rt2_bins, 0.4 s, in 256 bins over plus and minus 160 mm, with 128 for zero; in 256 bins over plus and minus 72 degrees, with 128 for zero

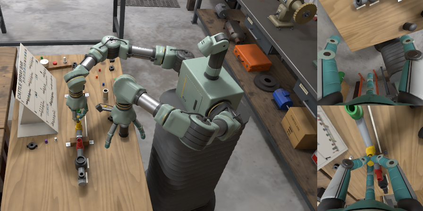R 591 -182 1012, 0 0 -100, -50 86 0, 5, tips 0 -9 146, 9 5 146, -10 6 146. L 481 128 1213, 0 0 -100, 0 -100 0, 142, tips 0 82 147, 71 -41 147, -71 -41 147. Base. Camera 768 855 2154, -36 -61 -70, -91 39 13

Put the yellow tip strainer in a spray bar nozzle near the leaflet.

0 127 128 117 128 128 129 255 128 128 128 128 128 128 128 128 128 128 128 128 128 128 128 0 128 128 128 128 128 128 128 128 128 128 128 128
